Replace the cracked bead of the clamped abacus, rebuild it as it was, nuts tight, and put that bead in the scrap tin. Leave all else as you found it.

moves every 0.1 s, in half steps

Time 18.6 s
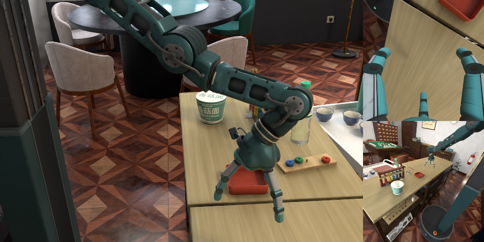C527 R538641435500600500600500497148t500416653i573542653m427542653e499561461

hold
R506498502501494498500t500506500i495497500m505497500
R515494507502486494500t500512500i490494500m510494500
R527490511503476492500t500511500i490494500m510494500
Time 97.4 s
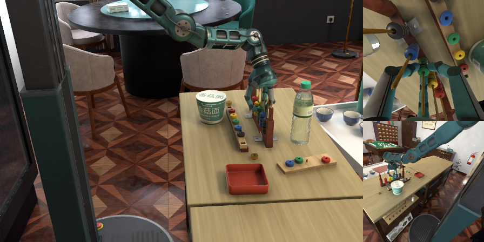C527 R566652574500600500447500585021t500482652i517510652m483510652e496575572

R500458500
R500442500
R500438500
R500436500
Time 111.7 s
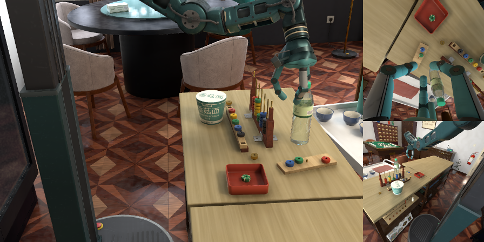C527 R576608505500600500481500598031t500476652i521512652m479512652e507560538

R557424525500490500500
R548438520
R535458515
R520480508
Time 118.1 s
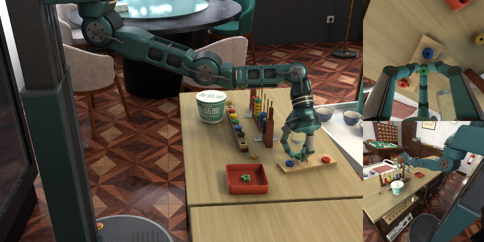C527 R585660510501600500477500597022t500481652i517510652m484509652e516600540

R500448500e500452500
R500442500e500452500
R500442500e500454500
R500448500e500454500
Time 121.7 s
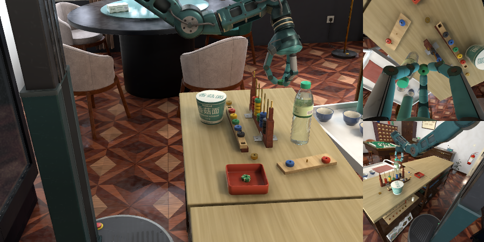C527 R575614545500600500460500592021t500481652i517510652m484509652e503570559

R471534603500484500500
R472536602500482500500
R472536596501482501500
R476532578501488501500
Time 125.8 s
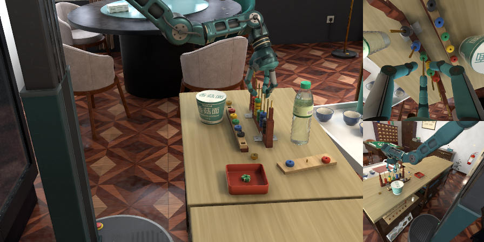C527 R566634574500600500447500585030t500477652i521512652m480512652e494577571

R501434504
R499454521
R497476542
R496500555
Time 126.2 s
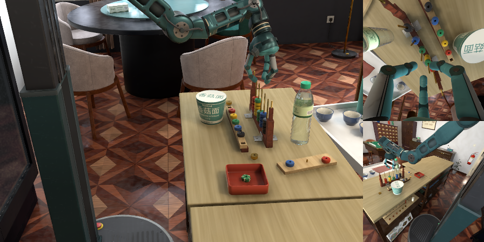C527 R566624578500600500447500585031t500476652i521512652m480512652e494576574

R497516554
R500536534
R500550511
R500558500
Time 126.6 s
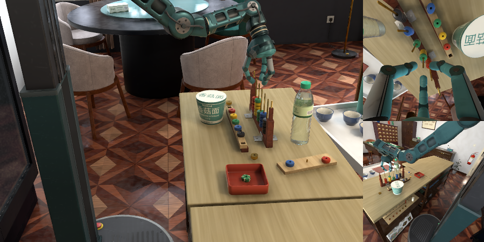C527 R566631586500600500447500585031t500476652i521512652m480512652e495574577

R501560499
R500558500
R500554500
R500548500
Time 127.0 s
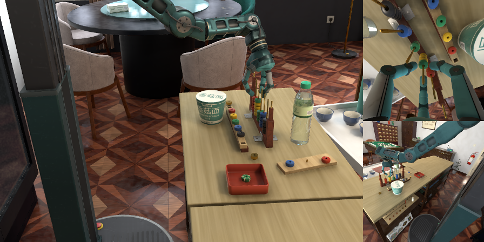C527 R566643585499600500447500585031t500476652i521512652m480512652e496573578

R500538500
R500522500
hold
hold
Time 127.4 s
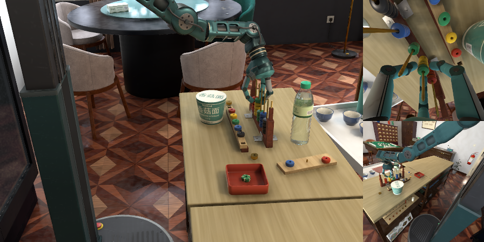C527 R566648586500600500447500585031t500476652i521512652m480512652e498571578

hold
Rt500502500i498499500m502499500
Rt500504500i496498500m504498500
hold
Rt500504500i496498500m504498500
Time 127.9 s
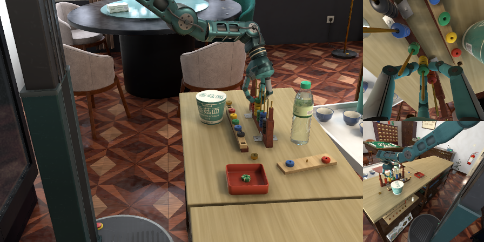C527 R566648586500600500447500585024t500479652i518510652m482510652e497571578

Rt500504500i496498500m504498500
Rt500501500i498499499m502499499
Rt500504498i494497497m506496497
Ri493496496m507496496
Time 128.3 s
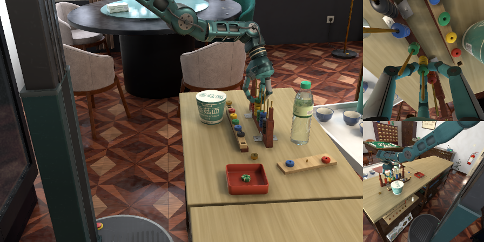C527 R566648586500600500447500585022t500481652i517510652m484509652e497571578

hold
Ri494497497
hold
Rt500505498
hold
R500498500
R500484500
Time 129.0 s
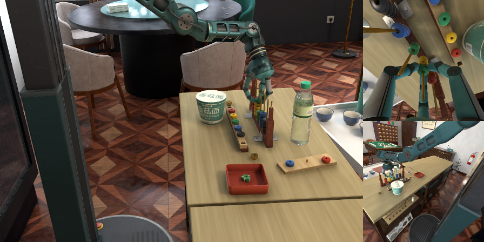C527 R566648586500600500447500585021t500480652i516509652m484509652e497571578

R500466500
R501452499
R499446499
R499444499
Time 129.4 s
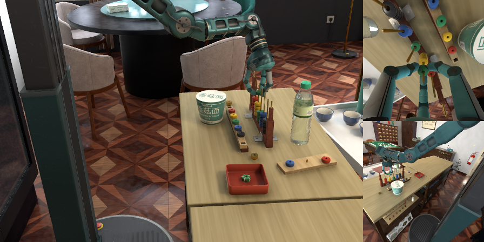C527 R566639585500600500447500585021t500481652i516510652m484509652e495574577

R500442500
R500444500
R501448496
R501462473
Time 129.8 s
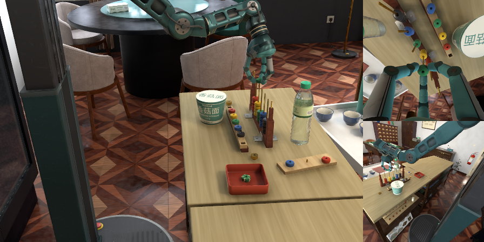C527 R566628585500600500447500585021t500481652i516510652m484509652e495574577

R503476449
R501496442
R500510452
R501510473
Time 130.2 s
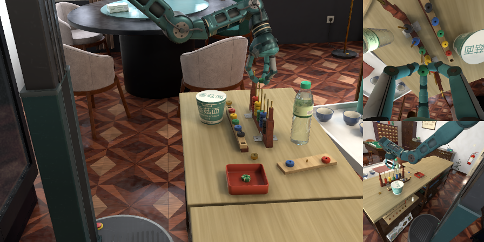C527 R566626575500600500447500585021t500481652i516510652m484509652e494577572

hold
hold
hold
hold
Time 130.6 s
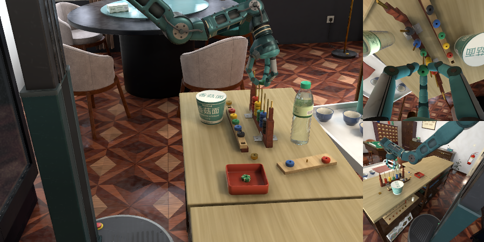C527 R566626574500600500447500585021t500481652i516510652m484509652e494577571

R499500499
hold
Ri495496498m505496498
R500502500
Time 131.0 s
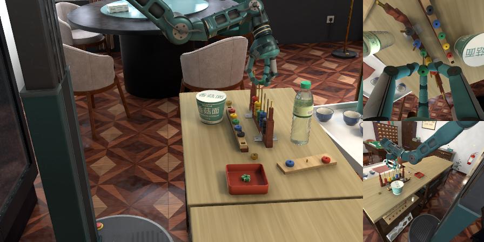C527 R566626574500600500447500585021t500481652i516510652m484509652e494577571

R500510500
R500518500
R500522500
R500520500
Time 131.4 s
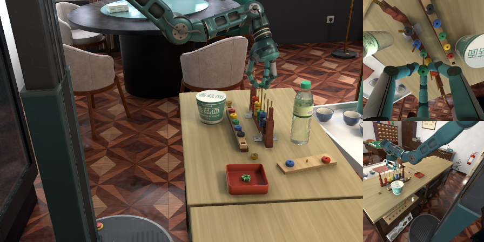C527 R566629574500600500447500585021t500481652i517510652m484509652e494577571

R500522500
R500528500
R500544500
R500558500
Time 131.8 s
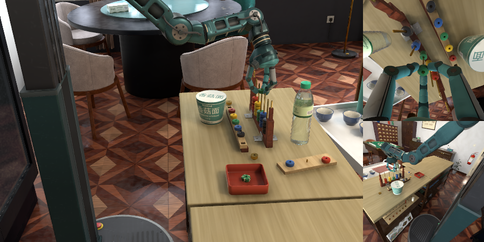C527 R566636574500600500447500585021t500481652i517510652m484509652e494577571

R500564500i495496498m505496497
R500560500i495496498m505496497
R500554500i495496497m505496497
R500544500i495496497m505496497
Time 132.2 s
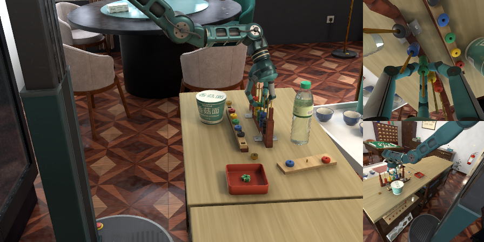C527 R566648574499600500447500585021t500481652i517510652m484509652e495576572

R500524500i495496498m505496498
R500508500i496496498m505496498
Ri496496498m505496498
Ri495496497m505496497
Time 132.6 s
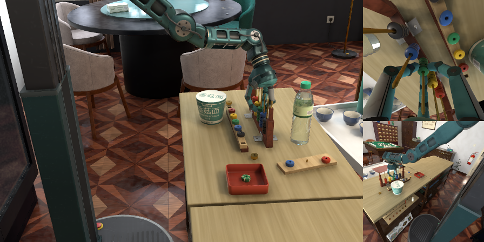C527 R566652574500600500447500585021t500481652i517510652m484509652e496575572

Rt500504498i497497498m504497498
Rt500501499i499499499m501499499
Rt500499500i501500500m499500500
Rt500499500i501501500m499501500
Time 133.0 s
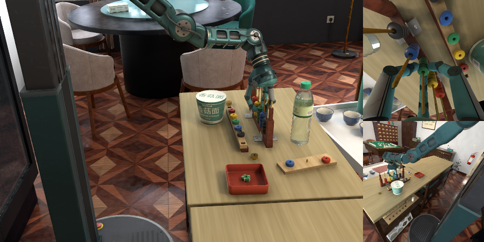C527 R566652574500600500447500585024t500480652i518510652m483510652e496575572

Rt500498500i502501500m498501500
Rt500497500i502501500m498501500
Rt500498500m498501500
hold
R500496500i501501500m499501500
R500476500
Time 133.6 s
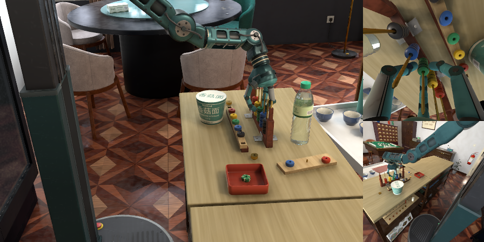C527 R566651574500600500447500585029t500477652i520511652m480511652e496575572

R500450500
R500424500t500499500
R500410500
R500408500
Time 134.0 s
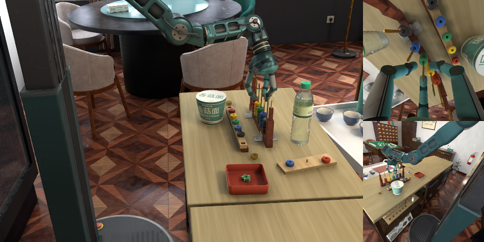C527 R566637574500600500447500585030t500476652i520512652m480512652e493578571

R497420500
R484452496
R466490492
R450530487500498500500
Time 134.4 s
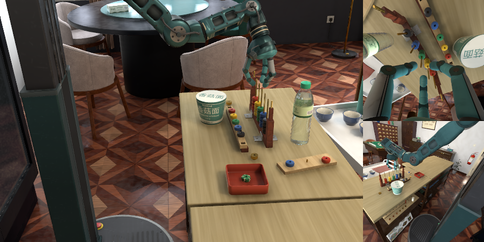C527 R563627573500600500447500585030t500476652i520512652m480512652e491580570

R442556485
R442570485
R445574485
R449576486
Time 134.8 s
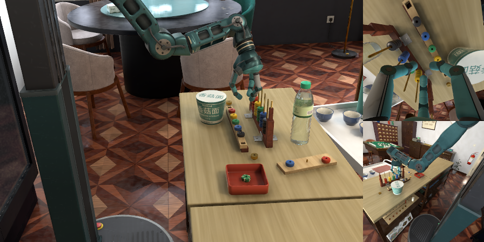C527 R551640570500600500446500584030t500476652i520512652m480512652e478589567

R456574487500498500500
R470560493
R482546496
R493524499
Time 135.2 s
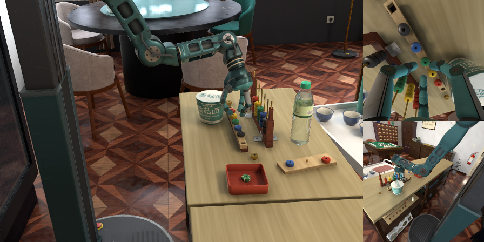C527 R544653568500600500445500584030t500476652i520512652m480512652e471593565

hold
hold
R500500500
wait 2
R500502500t500494500i506503500m494503500
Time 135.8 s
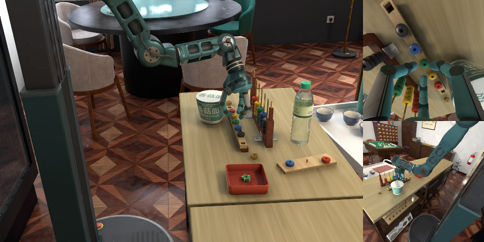C527 R544654568500600500445500584031t500476652i521512652m480512652e471593565

R500506500t500488500i510506500m489506500
R500508500t500486500i513508500m487508500
R500506500t500490500
R500506500
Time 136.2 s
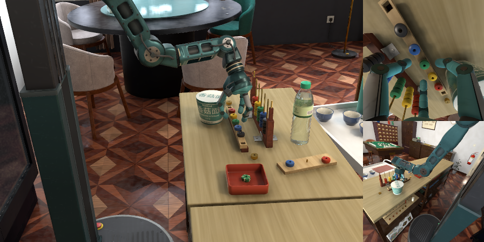C527 R544655568500600500445500584061t500461652i533519652m467519652e471593565

R500508500
R500514500
R499520501
R499528501
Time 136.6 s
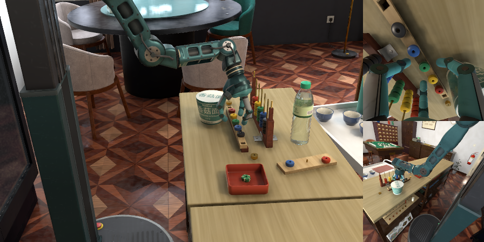C527 R544659568500600500446500584063t500460652i535520652m466520652e471593565

R500532500
R500530500
R499524499
R497514500
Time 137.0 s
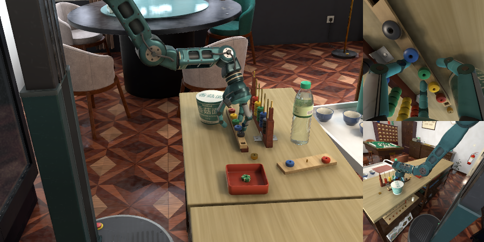C527 R544664568500600500445500584063t500460652i535520652m466520652e472593565

hold
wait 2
Ri497498501
Ri498499501
Ri498499501
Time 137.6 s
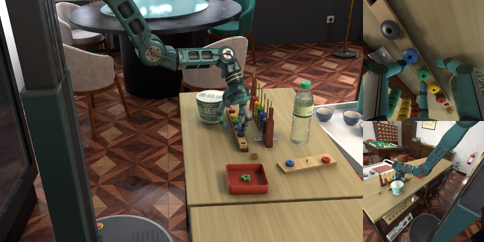C527 R544665568500600500445500584062t500460652i533519653m466520652e472593565

Ri498499501
Ri498499501
Ri498499501
Ri498499501
Ri498499501
Ri498499501
Ri497498500
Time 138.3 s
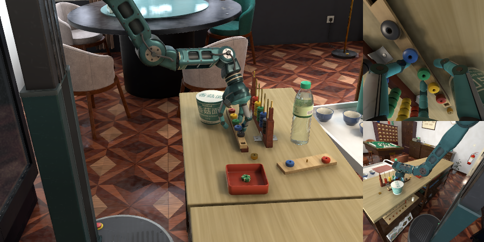C527 R544665568500600500445500584059t500460652i529517655m466520652e472593565

Ri496498500
Ri496498500
Ri482490496
Ri482490496
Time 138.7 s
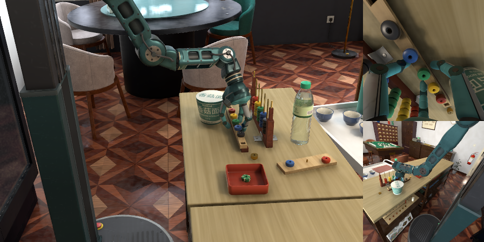C527 R544665568500600500445500584050t500460652i518511654m466520652e472593565

Ri482490495
Ri483490493
R500498500i482489491
Rt500501500i483490492m501499500
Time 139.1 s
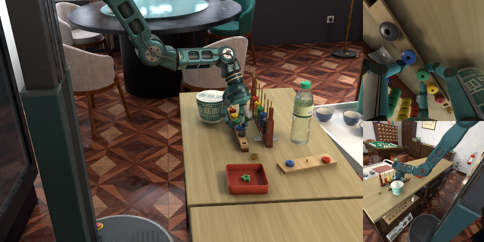C527 R544664568500600500445500584047t500459652i512507654m465520652e472593565

R500496500499500501500t500502500m502499500
R500494500500500503500
R503492500500498503500
R503488500500500503500
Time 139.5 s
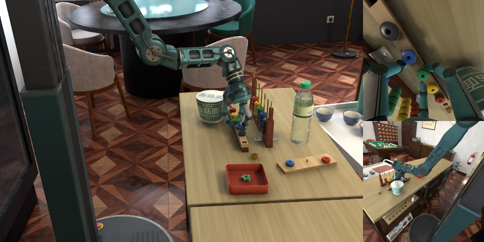C527 R544663568498600500445499583047t500459653i512507654m465520653e472592565

R500486500500500503500
R500490500
R499496499
hold
hold
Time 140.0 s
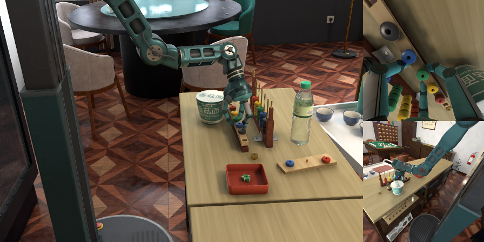C527 R544662568497600500445499584047t500459653i512507654m465520653e473592565

R500488500499500501500
R500474500500500503500
R501458501500500503500
R501448501
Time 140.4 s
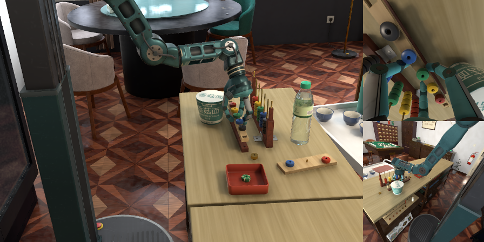C527 R544657568496600500445498584047t500459653i512507654m465520653e473592565

R506434503
R508424503
R514420503500502500500
R521420504
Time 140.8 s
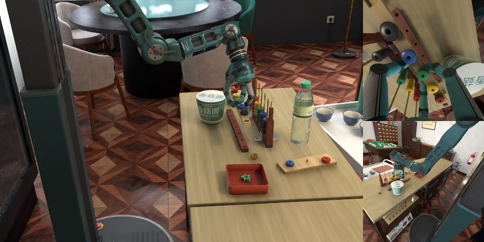C527 R545642569496600500445498584047t500459653i512507654m465520653e475591566

R530422507
R538426510
R550434513
R558444515
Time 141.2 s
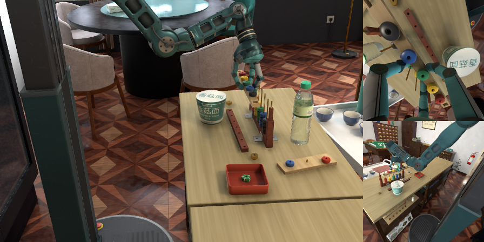C527 R553627571496600500446498584047t500459653i512507654m465520653e484585569

R561458515500502500500
R558472515
R544492510
R525510506
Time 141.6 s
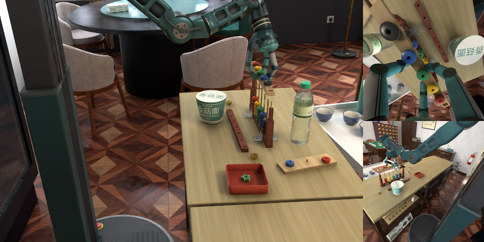C527 R565621574496600500447498585047t500459653i512507654m465520653e495576572

R507514501500500500500
hold
R500500500
hold
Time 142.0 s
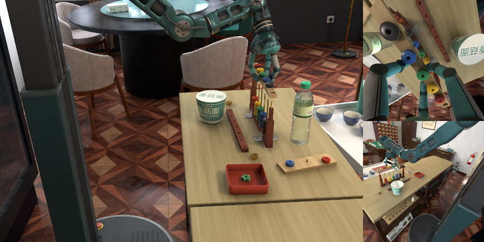C527 R566623574496600500447498585047t500459653i512507654m465520653e496575572

hold
hold
R499506499
R499514499
R500520500
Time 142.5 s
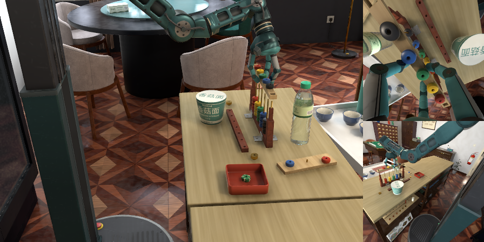C527 R566624574496600500447498585047t500459653i512507654m465520653e496575572

R500522500500502500500
R499524501
R500522500
R500522500
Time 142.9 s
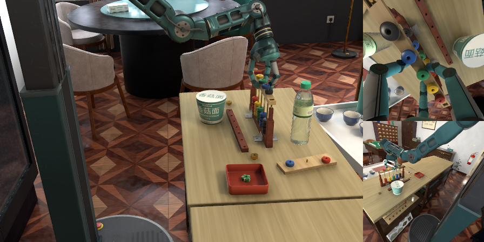C527 R566629574495600500447498585047t500459653i512507654m465520653e495576572

R500522500
R500524500503500500500
R500526500506500500500
R500528500
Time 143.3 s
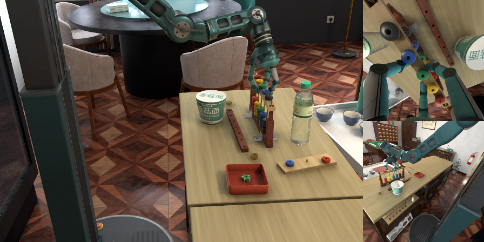C527 R566634574495600501447496585047t500459653i512507654m465520653e495576571

R500528500
R500528500
R500528500
R500526500497500500500
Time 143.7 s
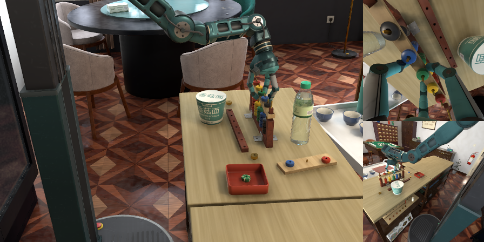C527 R566640574495600502447496585047t500459653i512507654m465520653e495576571

R500520500494500500500
R500510500496500499500
hold
hold
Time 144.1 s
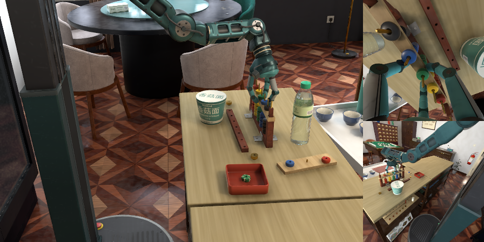C527 R566643574496600500447498585047t500459653i512507654m465520653e496575572

Rt500491500i502501499m494503500
Rt500484499i511506499m490506500
Rt500480498m486508499
Rt500493500i512507499m493504500
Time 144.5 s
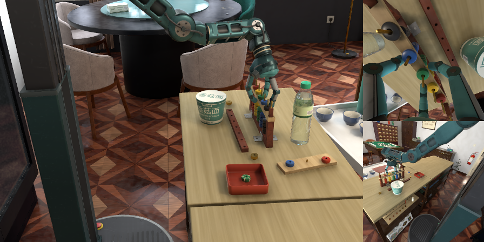C527 R566643574496600500447498585070t500444652i520511653m456526653e496575572

Rt500505501i506503500m501499500
Rt500510501i502501500m505497500
Ri499499500
Rt500504500
